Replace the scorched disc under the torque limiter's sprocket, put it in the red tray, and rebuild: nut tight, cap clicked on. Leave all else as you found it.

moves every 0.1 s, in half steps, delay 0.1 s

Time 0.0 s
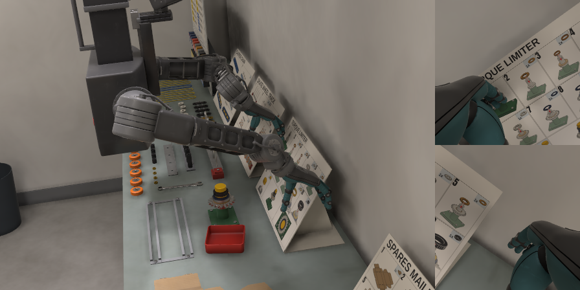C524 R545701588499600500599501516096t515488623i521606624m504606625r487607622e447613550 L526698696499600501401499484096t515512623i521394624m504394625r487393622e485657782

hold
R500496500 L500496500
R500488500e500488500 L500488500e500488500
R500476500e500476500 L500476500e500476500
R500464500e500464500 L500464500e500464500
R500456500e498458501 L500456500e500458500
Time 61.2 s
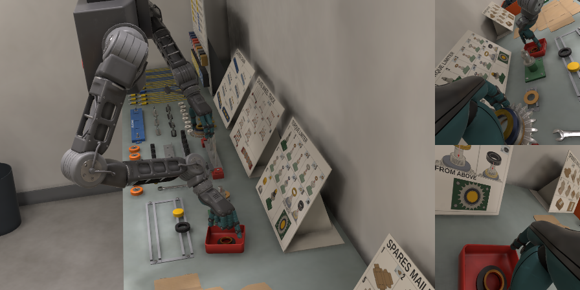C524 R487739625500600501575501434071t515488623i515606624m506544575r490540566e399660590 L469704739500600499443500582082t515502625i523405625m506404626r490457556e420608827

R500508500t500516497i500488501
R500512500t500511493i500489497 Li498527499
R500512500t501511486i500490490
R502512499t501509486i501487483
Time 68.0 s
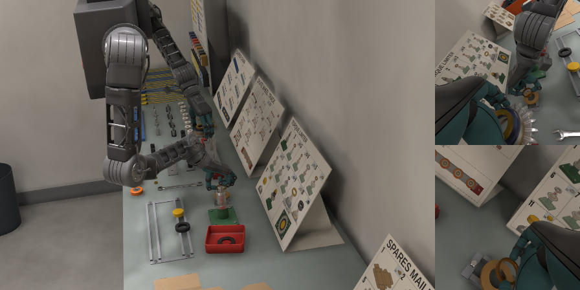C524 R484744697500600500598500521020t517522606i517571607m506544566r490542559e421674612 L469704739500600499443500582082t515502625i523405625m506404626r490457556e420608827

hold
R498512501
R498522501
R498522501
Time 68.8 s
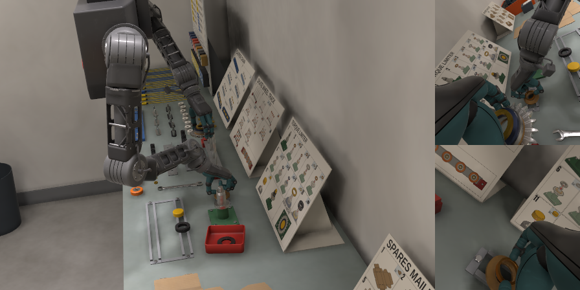C524 R484749698500600500598500521020t517522606i517571607m506544566r490542559e421674613 L469704739500600499443500582082t515502625i523405625m506404626r490457556e420608827

R502510499
hold
R501502502
hold
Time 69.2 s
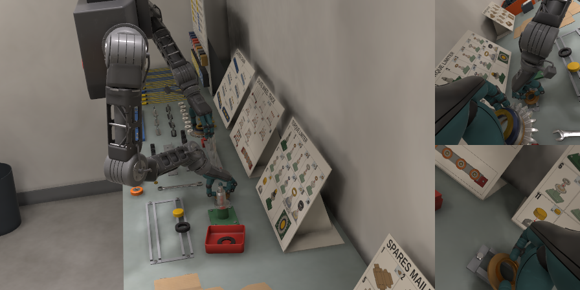C524 R484750697500600500598500521020t517522606i517571607m506544566r490542559e422674614 L469704739500600499443500582082t515502625i523405625m506404626r490457556e420608827

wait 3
Rt500501500i500499500
Rt500499500i500501500
Rt500497500i500503500
Rt499496500i499504500
Ri500503500
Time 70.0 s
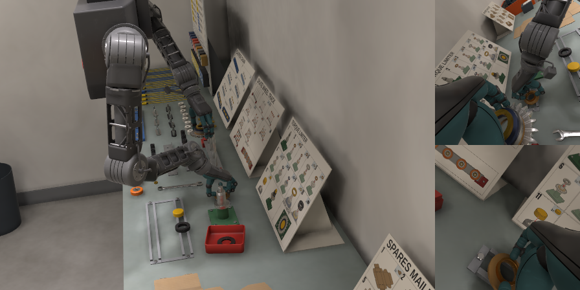C524 R484751698500600500598500521023t516520606i517573607m506544566r490542559e422674614 L469704739500600499443500582082t515502625i523405625m506404626r490457556e420608827

Rm500500502r500499502
R500490500
R500476500
R499464498m500500503r500500502
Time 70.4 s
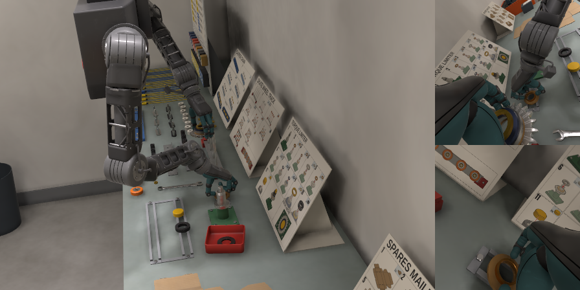C524 R484749698500600500598500521026t516518607i517575607m506544568r490541560e421674614 L469704739500600499443500582082t515502625i523405625m506404626r490457556e420608827

R499456498t501500500m500500504r500499504
R500456500m500500504r500499504
R501462502m500500503r500499503
R503476501m500500502r500500502e505500492
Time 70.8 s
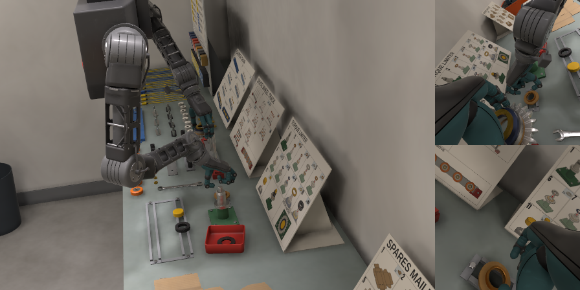C524 R483742697500600500598500521026t516518607i517575607m506544572r490540564e420673612 L469704739500600499443500582082t515502625i523405625m506404626r490457556e420608827

hold
Rm500500501
R498500501
hold
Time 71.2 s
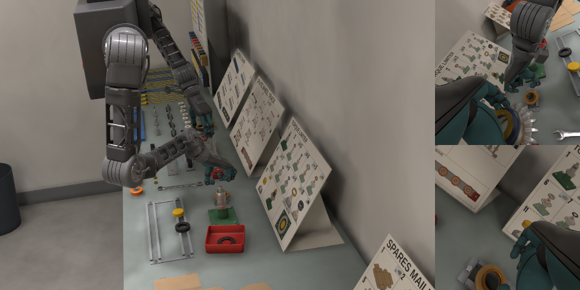C524 R484739697500600500598500521026t516518607i517575607m506544574r490540566e421674611 L469704739500600499443500582082t515502625i523405625m506404626r490457556e420609827

hold
Ri499501501
Rt501498506i500505508m500500507
Rt501489514i502515516m499504526
Rt501479516i505524515m499528544
Rt498474510i506522508m500552541
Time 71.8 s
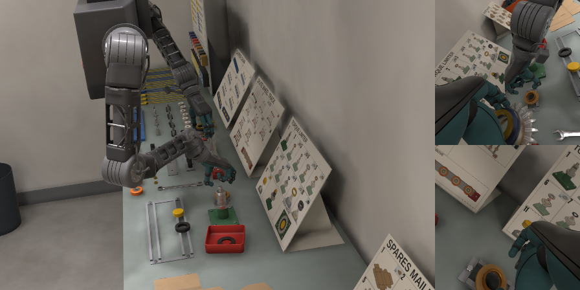C524 R484739697500600500598500521040t518511617i517588621m505544593r490540566e420673611 L469704739500600499443500582082t515502625i523405625m506404626r490457556e420609827

Rt499482503i505510501m501549523
Rt498492499i503504499m502536505
Rt499497499m501518500
hold
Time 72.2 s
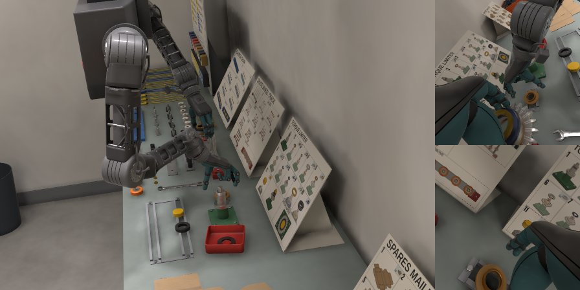C524 R484739697500600500598500521096t516490623i523601626m506601625r490540566e420673611 L469704739500600499443500582082t515502625i523405625m506404626r490457556e420609827

Rt499505501i501500500m500496500
R502510503t500516501i501490500m500488500 Lt503452494i498528499m500524497
R501520506t500515501m500488500
R501528506t500505500i500492499m500490500
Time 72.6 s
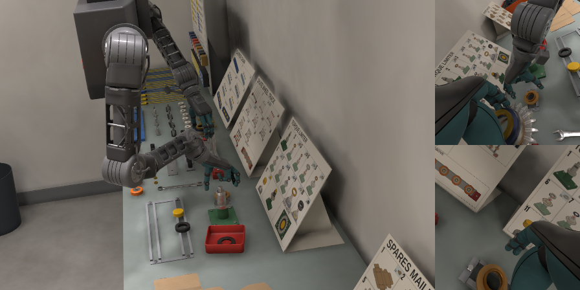C524 R484740698500600500598500521082t515499624i524595627m506597625r490540566e421674611 L469704739500600499443500582082t515502625i524405625m506404626r490457556e420609827

R501530502t500502500i500499499m500495500
R502530499t500503500i500501500m500499500
R500528500t500509500i500499500m500499500r500500498
R500522500t500502500i500499500r500500501
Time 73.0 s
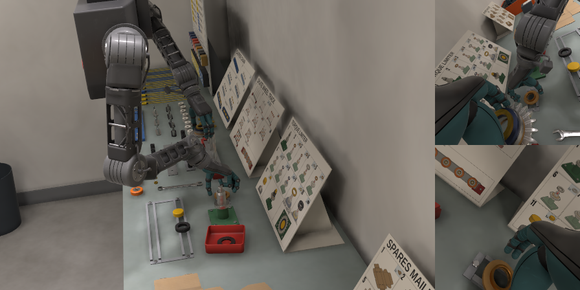C524 R484746698500600500598500521072t515505624i524592626m506591625r490540566e421674613 L469704739500600499443500582082t515502625i524406625m506404626r490457556e420609827

R500516500t500498500i500498500r500500501
R502510499m500499500r500500501
Ri500499500
hold
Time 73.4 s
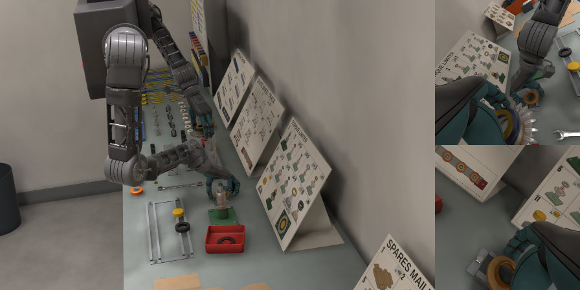C524 R484749698500600500598500521070t515505624i524590626m506590625r490540566e422674614 L469704739500600499443500582082t515502625i524406625m506404626r490457556e420609827

hold
Rt500509500i500491500m500491500
Rt500512500i500489500m500488500
Rt500511500i500489500m500488500
R500498500i500494500m500497500
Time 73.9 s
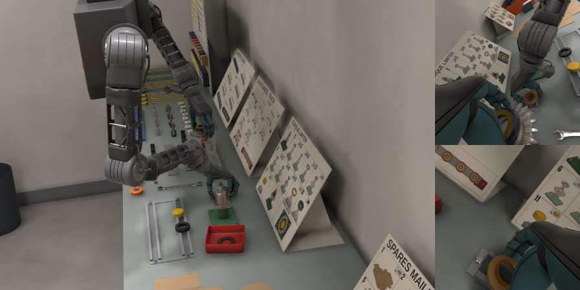C524 R484749698500600500598500521054t515512625i524581626m506581626r490540566e422674614 L469704739500600499443500582082t515502625i524406625m506404626r490457556e420609827

Rt500504500i499499500r500500499
Rt501511499i499497500m500497499r500500497
Rt501516498i499495499m500494498
R501500502t501515498i500494499r500500497
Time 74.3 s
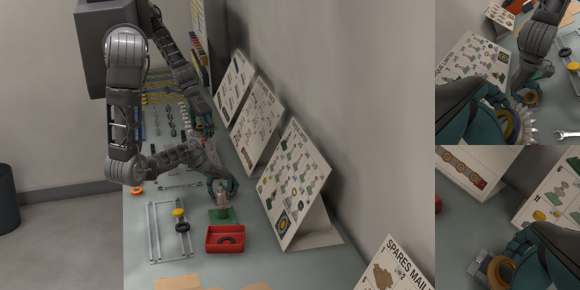C524 R484749698500600500598500521052t515513625i524581626m506580626r490540564e422674614 L469704739500600499443500582082t515502625i524406625m506404626r490457556e420609827

R501498502t501516498i499490499m500490498r500500497
R501490502
R500482500i499490499r500500497
R500474500
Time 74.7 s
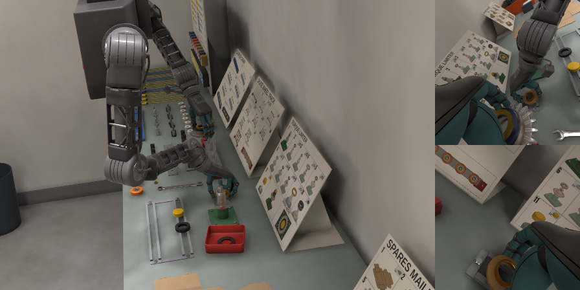C524 R484748698500600500598500521051t515514625i524580626m506579625r490540561e421674614 L469704739500600499443500582082t515502625i524406625m506404626r490457556e420609827

R500464500r500501497
R500450500
R499440498e498496485
R500436493m500492498r500501498
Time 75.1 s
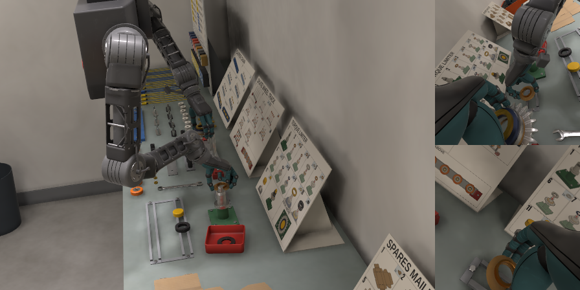C524 R484739698500600500598500521051t515513625i524580625m506579625r490541558e420674612 L469704739500600499443500582082t515502625i524405625m506404626r490457556e420609827

R500436486
R499438472
R501442460
R502448447
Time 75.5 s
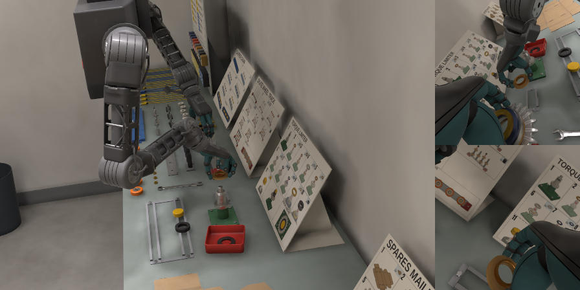C524 R484726694500600500598500521051t515513625i524580625m506579625r490542556e419673608 L469704739500600499443500582082t515502625i524406625m506404626r490457556e420608827

R503454440
R502464438e498480440
R501474441
R502484447t500517498i499492499r500501500
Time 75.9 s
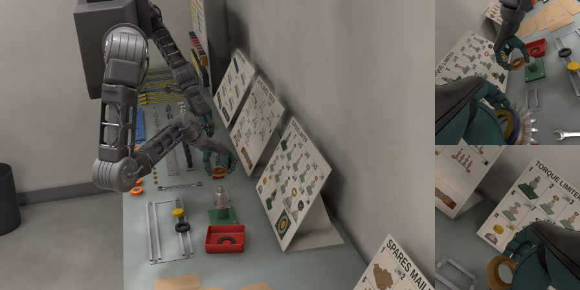C524 R484717682500600500598500521051t515513625i524580625m506579625r490542556e417669597 L469704739500600499443501582082t515502625i524406625m506404626r490457556e420608827

R500492451
R503498451
R503504451
R503506451
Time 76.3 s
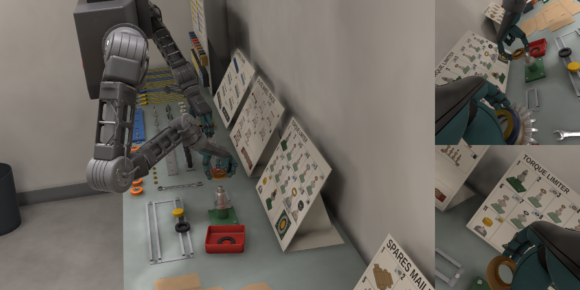C524 R485716671500600500598500521051t515513625i524580625m506579625r490543556e417664587 L469704739500600499443501582082t515502625i524406625m506404626r490457556e420608827

R500506455
R500504462
R502502473
R502502487
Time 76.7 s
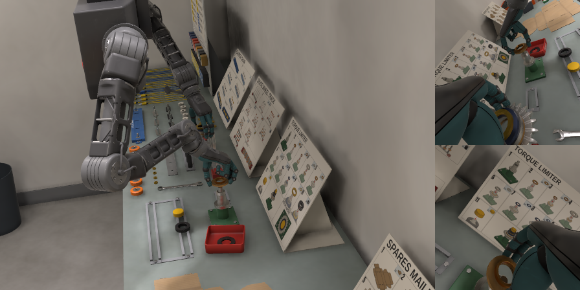C524 R485717663500600500598500521051t515513625i524580625m506579625r490543556e416659578 L469704739500600499443501582082t515502625i524406625m506404626r490457556e420608827

hold
R500500500
hold
R500504500
R499512498e505498497
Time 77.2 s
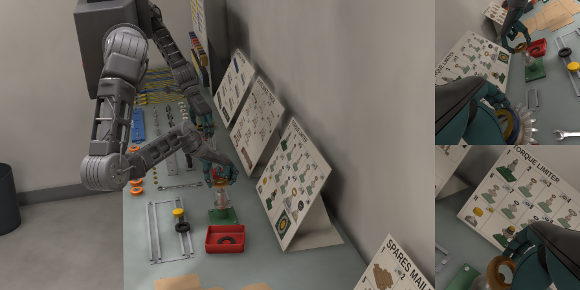C524 R485717661500600500598500521051t515513625i524580625m506579625r490543556e416658577 L469704739500600499443500582082t515502625i524406625m506404626r490457556e420608827

R499520498
R501520497
R498518501
R498516501 Lt504452494i496529499m501524497
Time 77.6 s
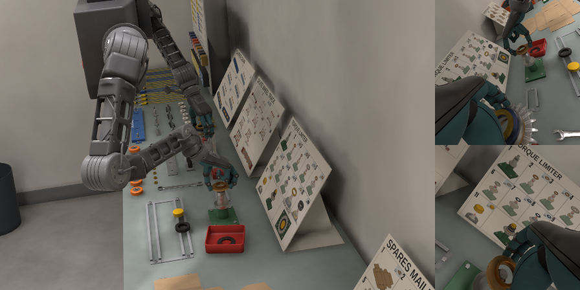C524 R485720661500600500598500521051t515513625i524580625m506579625r490543556e416658577 L469704739500600499443500582082t515502625i524406625m506404626r490457556e420608827

R500514500500490500500
R503508501500470500500
R502504499500452500500
R502500499500442500500
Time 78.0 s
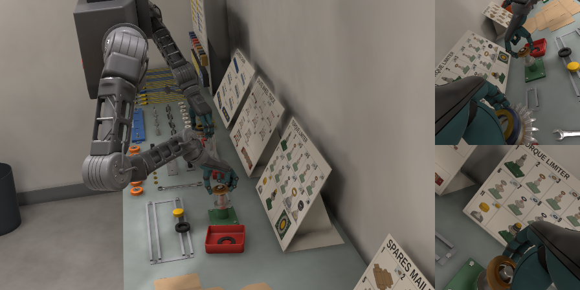C524 R484723661500600500596500529051t515513625i524580625m506579625r490543556e419657575 L469704739500600499443500582082t517502625i523405625m506405626r490457556e420608827

R502500499500440500500
R503502501500442500500
R502502499501460502500
R500502500501502502500 Lt501452494i498528499m501523497
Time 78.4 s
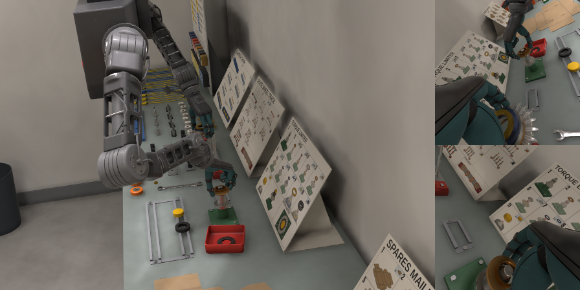C524 R485723661500600500579500562051t515513625i524580625m506579625r490543556e433649565 L469704739500600499443501582082t517502625i523405625m506405626r490457556e420608827

R498502501501540502500
R495504503500556500500e432542542
R498502501499560498500
R502502499499560498500
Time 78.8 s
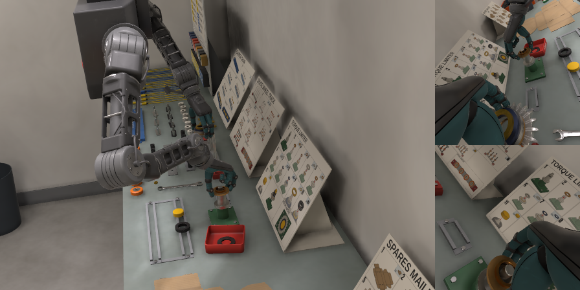C524 R484724661499600500585500552051t515513625i524580625m506579625r490543556e427652568 L469704739500600499443500582082t517502625i523405625m506405626r490457556e420608827

R500502500500560500500 Lt500452494
R500502500500558500500
R498502501500558500500e447530570
R500504500499558498500
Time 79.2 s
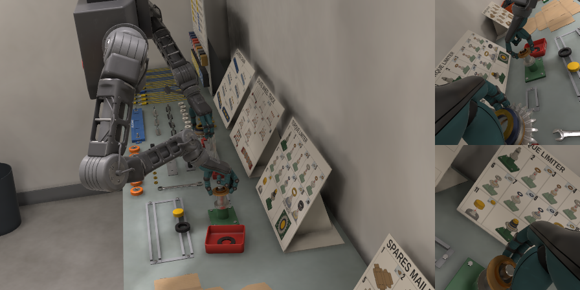C524 R485724661499600501599501512051t515513625i524580625m506579625r490543556e413660581 L469704739500600499443500582082t515502625i523405625m506404626r490457556e420609827

R500504500499540498500
R500502500500498500500
R500502500500460500500
R502502499500442500500
